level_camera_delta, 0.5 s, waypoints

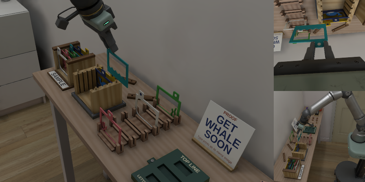R -68 372 769, 34 91 24, -58 0 81, 24. Camera 612, 1 57 82, 100 -2 0

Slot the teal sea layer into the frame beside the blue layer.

R434508577500500500490
